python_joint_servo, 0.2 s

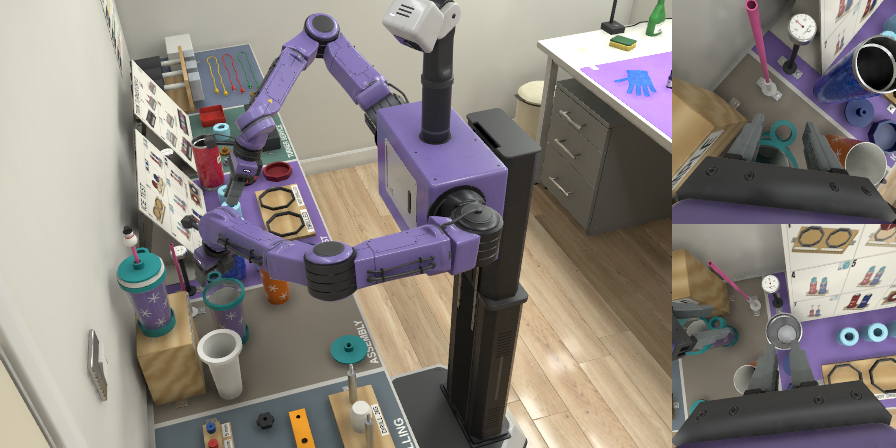R joints 152 56 33 127 72 69 42, 488 -246 1065, 42 -1 -91, 0 -100 1, 20. L joints 94 10 76 75 79 63 -14, 574 -92 965, 20 -37 -91, -87 -48 0, 55. Torso joints 786. Base. Camera 547 1139 2019, -18 -77 -62, -96 27 -6
right.servo_j([2.647, 0.980, 0.568, 2.218, 1.260, 1.200, 0.726])
right.gripper.move(0.020)
left.servo_j([1.643, 0.171, 1.335, 1.306, 1.381, 1.098, -0.238])
left.gripper.move(0.055)
torso.move(0.786)
base.move(0.000, 0.000, 0.000)

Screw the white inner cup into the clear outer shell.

right.servo_j([2.648, 0.980, 0.568, 2.219, 1.260, 1.200, 0.727])
left.servo_j([1.729, 0.194, 1.347, 1.359, 1.380, 1.183, -0.105])
